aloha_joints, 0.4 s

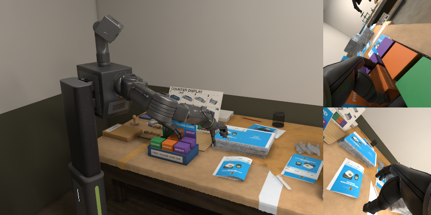R joints 85 108 -111 124 36 -28 40, 392 -459 1039, 19 -16 -97, 98 9 17, 67, tips 13 -1 104, 20 79 105, 5 79 105, -8 34 55, -18 32 50. L joints 65 23 -109 99 19 -31 41, 439 -64 899, 23 -7 -97, -33 93 -15, 68, tips 13 -2 104, 20 -83 105, 6 -82 105, -9 -36 47, -18 -35 43. Torso joints 858. Base. Camera -641 -1327 1672, 59 74 -33, 78 -63 -3
[1.126, 0.407, -1.895, 1.725, 0.326, -0.534, 0.722, 0.85, 0.013, -0.002, 0.104, 0.020, -0.083, 0.105, 0.006, -0.082, 0.105, -0.009, -0.036, 0.047, -0.018, -0.035, 0.043, 1.488, 1.883, -1.944, 2.169, 0.627, -0.497, 0.698, 0.83, 0.013, -0.001, 0.104, 0.020, 0.079, 0.105, 0.005, 0.079, 0.105, -0.008, 0.034, 0.055, -0.018, 0.032, 0.050, 0.858, 0.000, 0.000, 0.000]

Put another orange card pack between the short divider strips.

[1.124, 0.407, -1.894, 1.723, 0.324, -0.531, 0.722, 0.92, 0.012, 0.002, 0.103, 0.020, -0.085, 0.105, 0.006, -0.086, 0.105, -0.009, -0.036, 0.047, -0.018, -0.035, 0.043, 1.488, 1.883, -1.944, 2.169, 0.627, -0.498, 0.698, 0.83, 0.013, 0.000, 0.104, 0.020, 0.079, 0.105, 0.005, 0.079, 0.105, -0.008, 0.034, 0.055, -0.018, 0.032, 0.050, 0.858, 0.000, 0.000, 0.000]
